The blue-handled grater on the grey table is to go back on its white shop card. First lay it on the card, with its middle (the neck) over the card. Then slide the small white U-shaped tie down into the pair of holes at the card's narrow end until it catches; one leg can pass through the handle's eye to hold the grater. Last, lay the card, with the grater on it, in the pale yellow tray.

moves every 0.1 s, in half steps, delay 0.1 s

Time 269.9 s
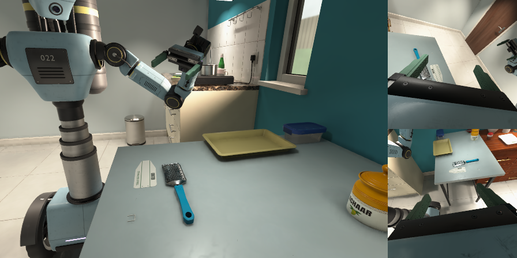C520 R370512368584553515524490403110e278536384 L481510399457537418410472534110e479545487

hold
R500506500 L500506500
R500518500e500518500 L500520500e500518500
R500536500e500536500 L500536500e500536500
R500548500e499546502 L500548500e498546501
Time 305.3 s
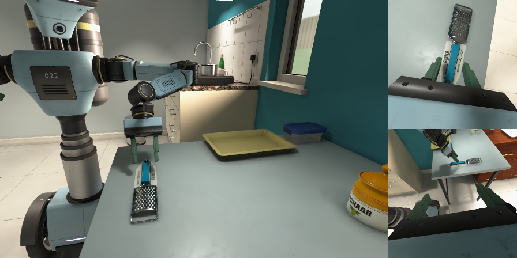C520 R370528368584553515524490403110e278553384 L466576374513581443402500478050e495516469

L499524496476500494500
L499526498482502494496
L499522498489502497500
L500514500
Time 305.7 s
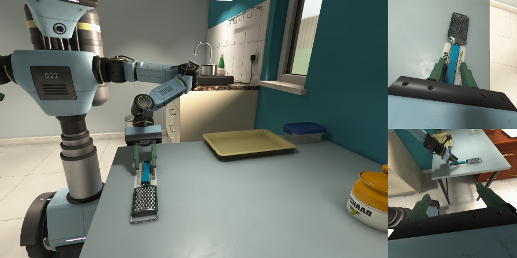C520 R370528368584553515524490403110e278553384 L465581373516568429402500478038e495519472

hold
hold
L500500500500500500462
hold
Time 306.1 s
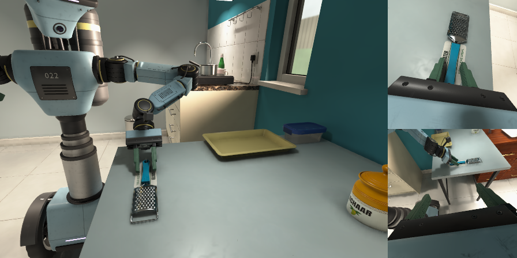C520 R370528368584553515524490403110e278552384 L465583373516567427402500479038e495520472

hold
hold
L500498500
L500484500
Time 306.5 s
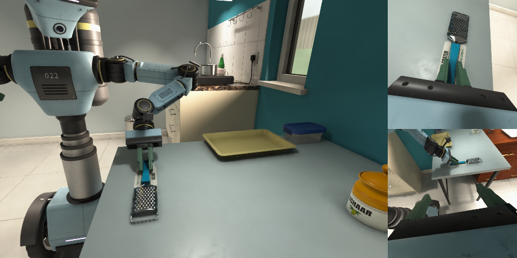C520 R370528368584553515524490403110e278553384 L465583373516567427402500479018e495520472

L500470500500502500500
L500464500
L500468500
L500480500
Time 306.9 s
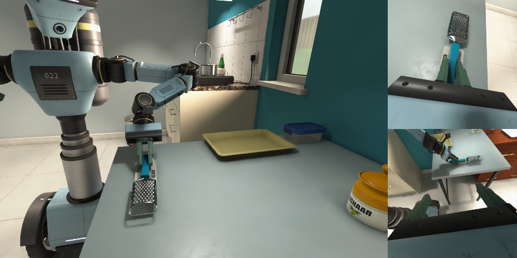C520 R370528368584553515524490403110e278553384 L465577373515567427402500480018e495519473

L500492500
hold
hold
L500480500516500504500e501484487
L501460502533500508500e502472477
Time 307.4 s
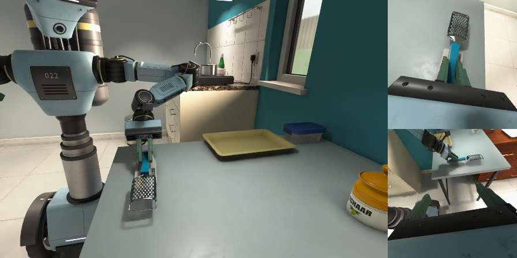C520 R370528368584553515524490403110e278553384 L465575373515567427402500480018e495518474

L497448503539500508500e496470468
L495450505537500509500e495472464
L497444505533500508500
L500440506531500507500
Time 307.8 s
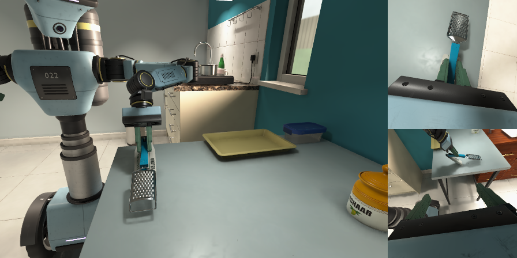C520 R370528368584553515524490403110e278552384 L465566374512584447402500479018e494512468

L511442510524498504500
L524448514517492504500
L544456519511486501500
L561464521505484497500
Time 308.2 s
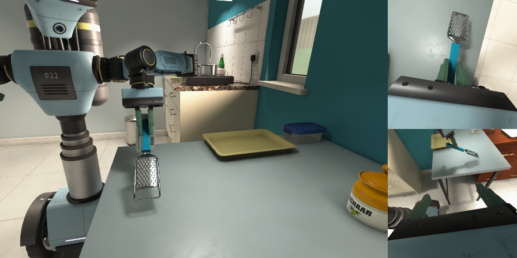C520 R370528368584553515524490403110e278552384 L468553375510593463403501477018e493507463

L579476527502478493500
L593486532498474494500
L600494534496472493500
L603496537497472490500
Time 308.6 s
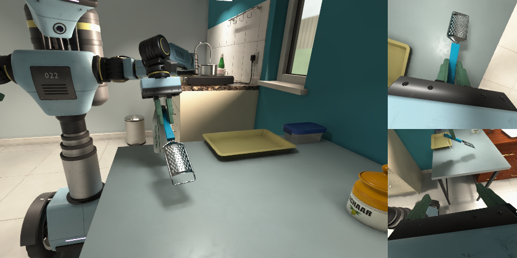C520 R370528368584553515524490403110e278552384 L484548381518593468407505462018e494508470

L603496537498470492500
L603496537496470493500
L603496539494472491500
L601494540494472491500
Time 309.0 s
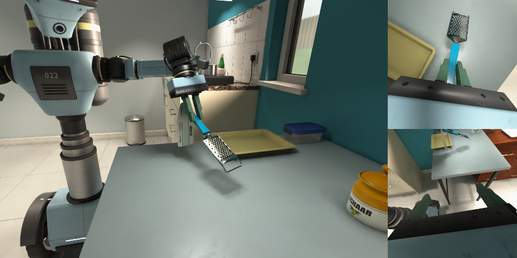C520 R370528368584553515524490403110e278552384 L506547389530591471418508443018e495510478

L600494542494470491500
L600494542494470491500
L600496542494472493500
L598496543494472493500
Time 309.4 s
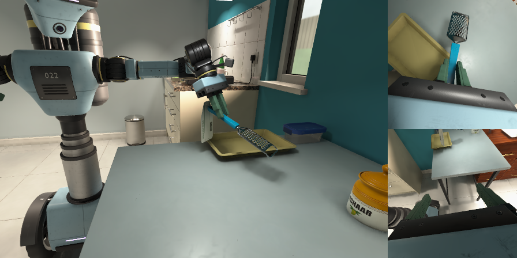C520 R370528368584553515524490403110e278552384 L528546397541587474433510427018e495512484

L598494545492470492500
L599494547492470492500
L596494545492472492500
L595496546492472492500
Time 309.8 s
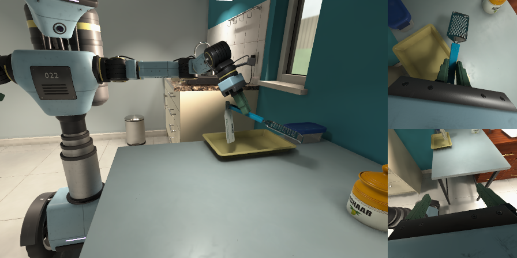C520 R370528368584553515524490403110e278552384 L550545407551584480451509413018e495512486

L595500546490470492500
L595504546490470492500
L595510546490470492500
L586514544490474492500
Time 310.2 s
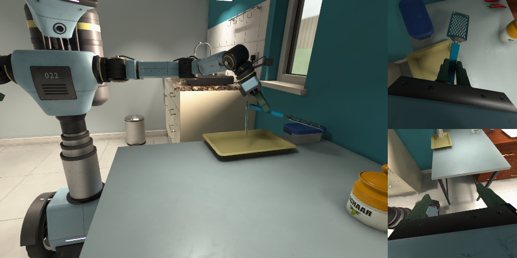C520 R370528368584553515524490403110e278552384 L571544417559580486471504404018e495512484

L553510528492484494500
L519504510
hold
hold
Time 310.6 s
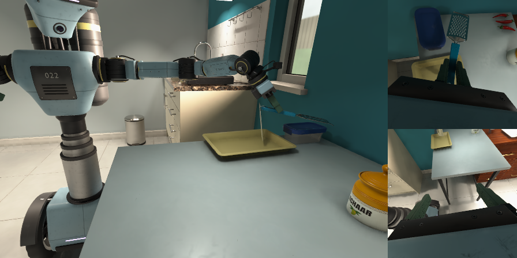C520 R370528368584553515524490403110e278552384 L583546424563577490484500401018e495512481

hold
hold
L499500496
Re500502500 L499500496e499492498
hold
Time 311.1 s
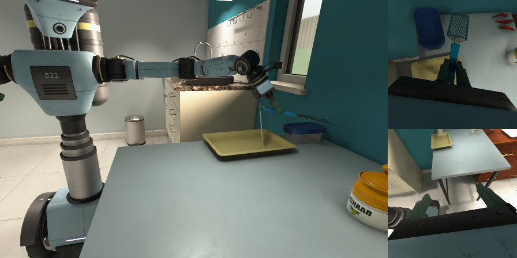C520 R370528368584553515524490403110e278552384 L583547423563577490483500401018e495512480

hold
hold
hold
L496504493502506508500
L495508487505512517500
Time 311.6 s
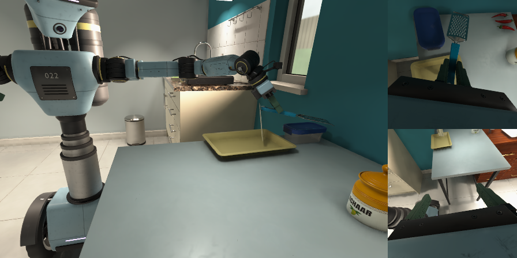C520 R370528368584553515524490403110e278553384 L583547423563577490483500401018e495511480

L496510485507516519500
L496510485507516519500
L494510485505514519500
L494508483505514519500
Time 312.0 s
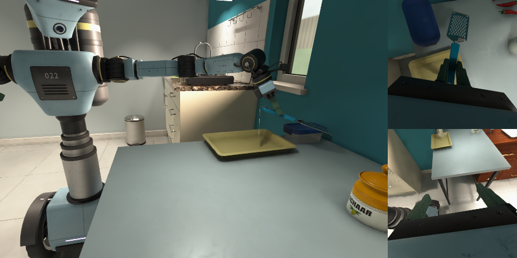C520 R370528368584553515524490403110e278553384 L582549420551585488474502404018e495509472

L496508486505512517500
L496508491503510512500e474490399
L495504497e482494445
hold
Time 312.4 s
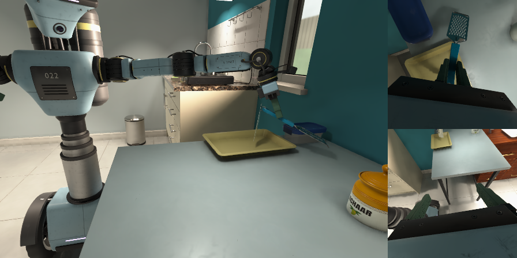C520 R370528368584553515524490403110e278553384 L581550417539591486465501406018e491507452

hold
hold
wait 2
L501500502
L501500504
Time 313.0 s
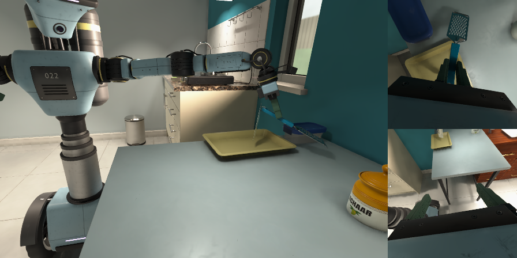C520 R370528368584553515524490403110e278553384 L581550417539591487465501406018e490506450

hold
hold
hold
L489492499501500502500e516500545
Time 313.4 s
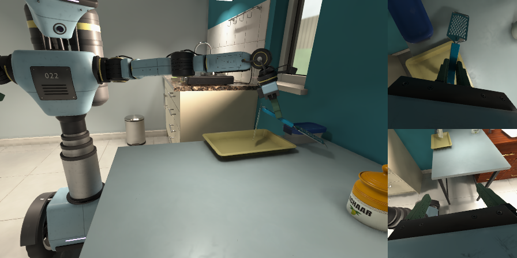C520 R370528368584553515524490403110e278553384 L581550418539591487465501406018e490506451

L475490500502500506500e522500575
L468490504502502506500
L467490500502502506500
L467492500502500508500
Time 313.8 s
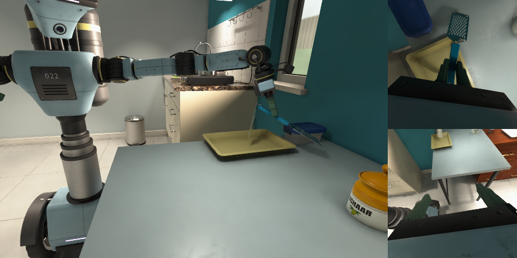C520 R370528368584553515524490403110e278553384 L576549418536593487464501407018e493507463

L459488500505500511500
L438478502506502517500
L418468501508502523500
L410464505508500525500
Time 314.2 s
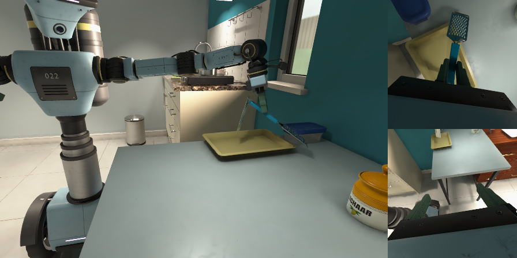C520 R370528368584553515524490403110e278553384 L565545418526596491464501407018e494506469

L410462505511500528500
L410462505512502530500
L410462503512502532500
L410462503512500532500
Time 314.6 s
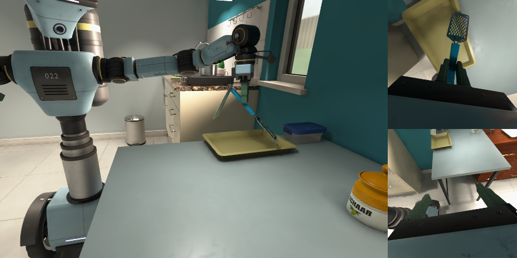C520 R370528368584553515524490403110e278553384 L546537419507600499463501407018e494505473

L416464501512500530500e495476497
L434474501508502525500e496462499
L451478502507500521500e492458502
L457480503507500519500e492460500
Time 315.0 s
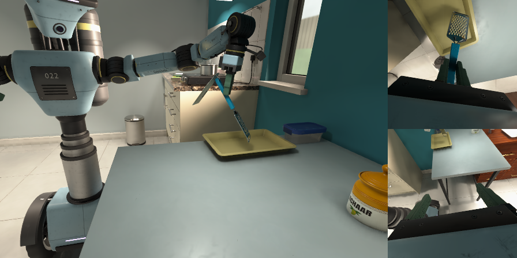C520 R370528368584553515524490403110e278553384 L530531420487599506463501407018e494500472

L464482503506500515500e492468502
L480490503503500510500e494482502
hold
hold
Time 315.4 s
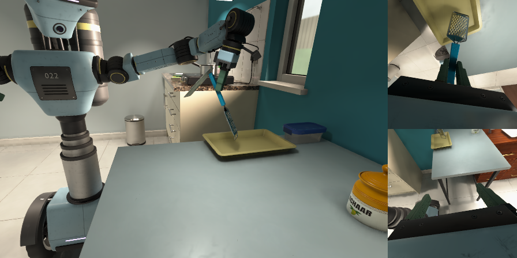C520 R370528368584553515524490403110e278553384 L524529420477597510463501407018e492494473

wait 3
L499500498
hold
L499500498
hold
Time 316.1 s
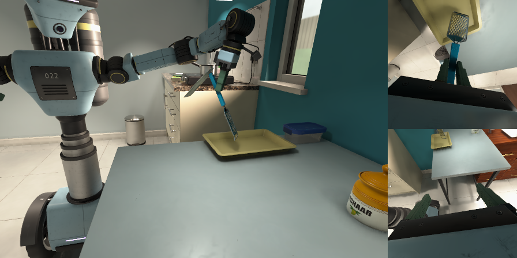C520 R370528368584553515524490403110e278553384 L524529420477597510463501407018e492494472

hold
L511508493497490488500
L522516488494480477500
L524522488493476473500
L524524490493474473500
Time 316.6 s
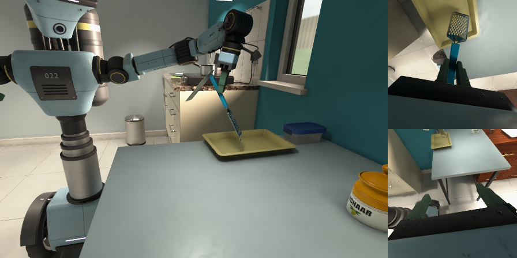C520 R370528368584553515524490403110e278553384 L526530419485599506470502405018e493495474

L524528490495474472500e506536523
L525530492494476470500e507540521
L523534492497476472500
L521532494497476472500
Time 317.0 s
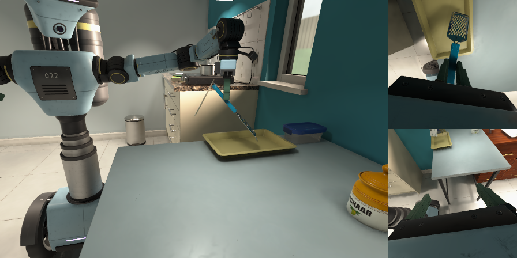C520 R370528368584553515524490403110e278553384 L531536416506600501488502401018e494502479

L519532495499476471500
L517532495501476471500
L517524495503476472500
L515516496503476472500
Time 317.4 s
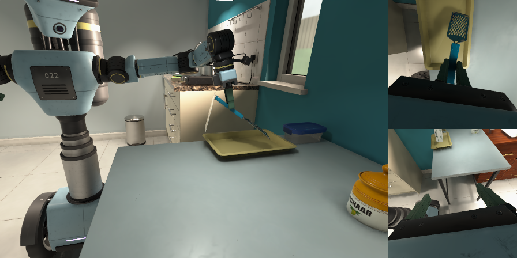C520 R370528368584553515524490403110e278553384 L535543415527596503506501400018e495506482

L514510496505476472500
L514504496506476474500
L510500497507480478500
L508502498505484480500e500500484
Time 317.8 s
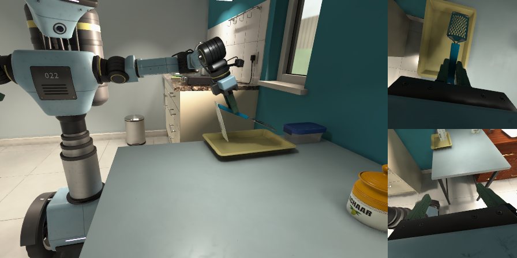C520 R370528368584553515524490403110e278553384 L538546414545589512524501403018e495505479

L506508498504488484500e500504485
L504512499503490489500e501506487
L502518499e500502494
L500524500
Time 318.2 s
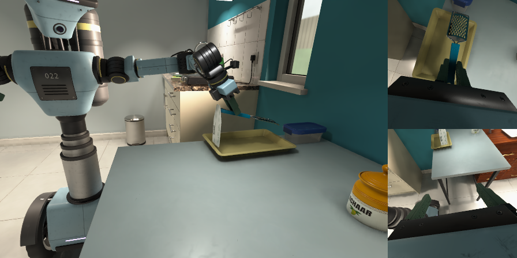C520 R370528368583553515524490403110e278553384 L540547414553582519534500406018e495505476

L500518500500500500500
hold
hold
hold
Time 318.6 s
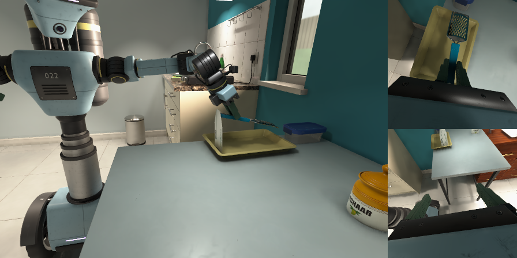C520 R370528368584553515524490403110e278553384 L540551414554582520534501406018e495506476

hold
hold
hold
hold
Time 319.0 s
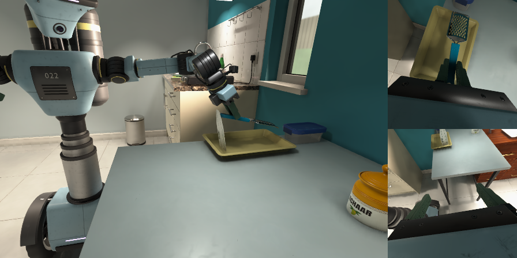C520 R370528368584553515524490403110e278553384 L540551414554582520534501406018e495506476

hold
hold
hold
hold
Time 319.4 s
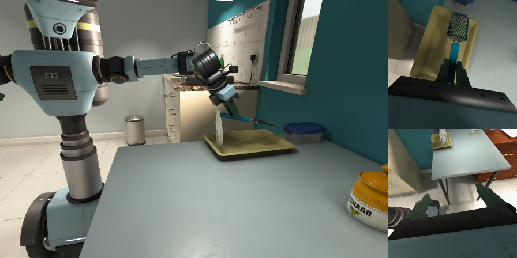C520 R370528368584553515524490403110e278553384 L540551414554582520534501406018e495506476

hold
hold
hold
hold
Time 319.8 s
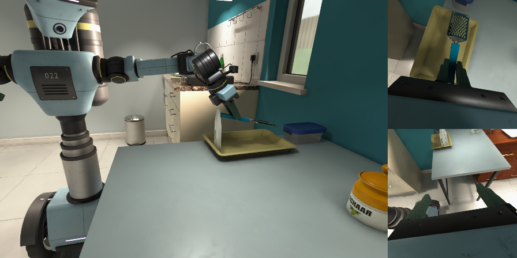C520 R370528368584553515524490403110e278553384 L540551414554582520534501406018e495506476

hold
hold
hold
hold
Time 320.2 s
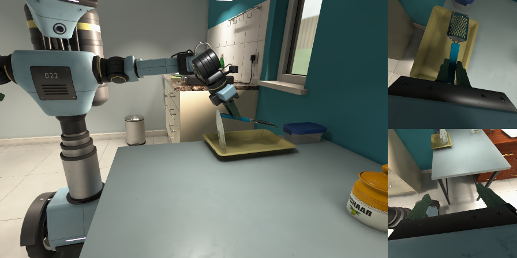C520 R370528368584553515524490403110e278553384 L540551414554582520534501406018e495506476

hold
hold
hold
hold
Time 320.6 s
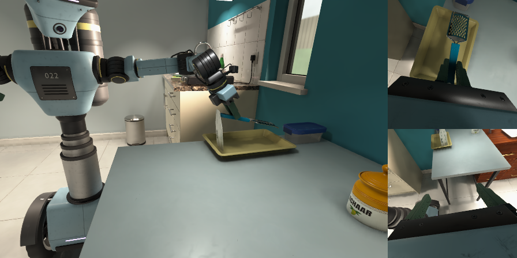C520 R370528368584553515524490403110e278553384 L540551414554582520534501406018e495506476

hold
hold
hold
hold
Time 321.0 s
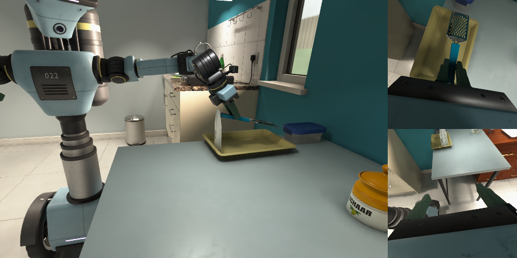C520 R370528368584553515524490403110e278553384 L540551414554582520534501406018e495506476

hold
hold
hold
hold
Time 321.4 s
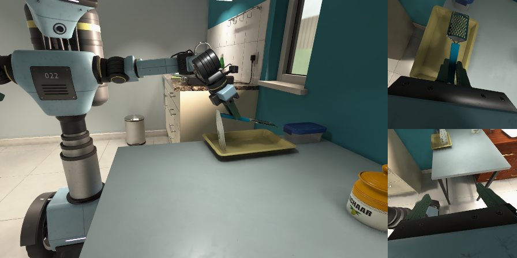C520 R370528368584553515524490403110e278553384 L540551414554582520534501406018e495506476

hold
hold
hold
hold
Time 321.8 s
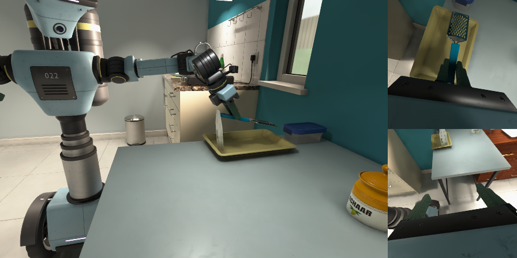C520 R370528368584553515524490403110e278553384 L540551414554582520534501406018e495506476

hold
hold
hold
hold
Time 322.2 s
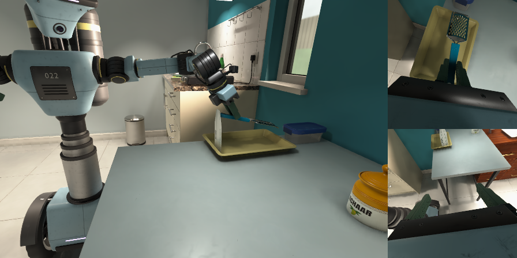C520 R370528368584553515524490403110e278553384 L540551414554582520534501406018e495506476

hold
hold
hold
hold
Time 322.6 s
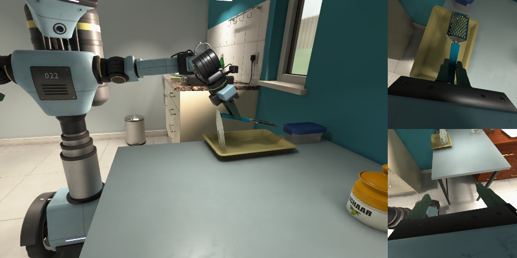C520 R370528368584553515524490403110e278553384 L540551414554582520534501406018e495506476

hold
hold
hold
hold
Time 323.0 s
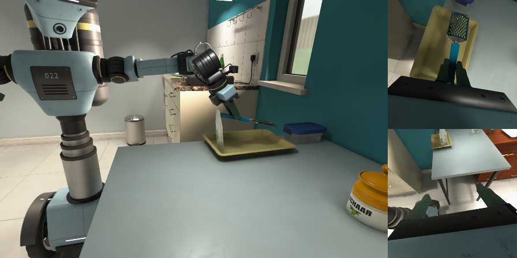C520 R370528368584553515524490403110e278553384 L540551414554582520534501406018e495506476

hold
hold
hold
hold
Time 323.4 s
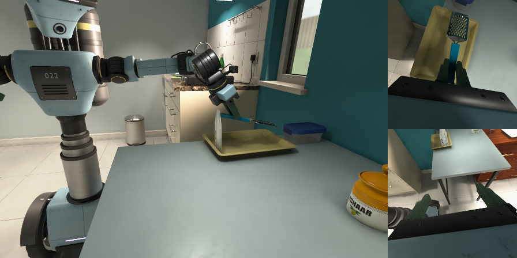C520 R370528368584553515524490403110e278553384 L540551414554582520534501406018e495506476

hold
hold
hold
hold
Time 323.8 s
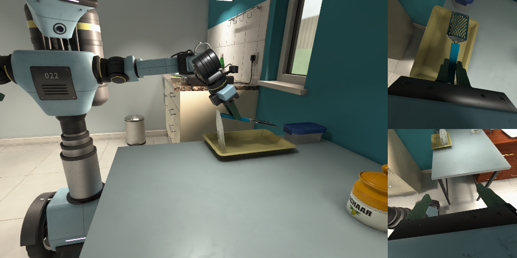C520 R370528368584553515524490403110e278553384 L540551414554582520534501406018e495506476

hold
hold
hold
hold
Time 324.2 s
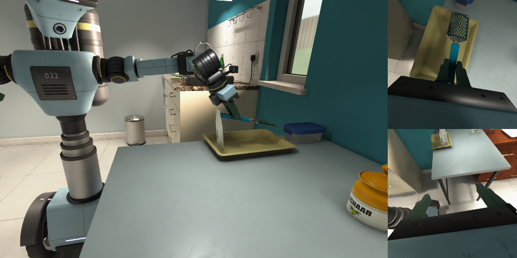C520 R370528368584553515524490403110e278553384 L540551414554582520534501406018e495506476

hold
hold
hold
hold
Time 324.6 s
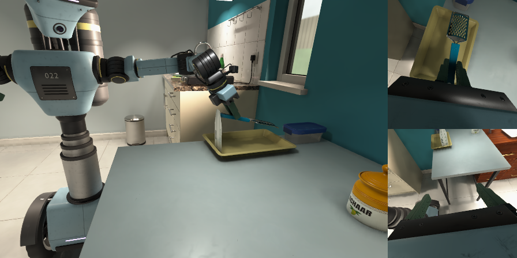C520 R370528368584553515524490403110e278553384 L540551414554582520534501406018e495506476

hold
hold
hold
hold
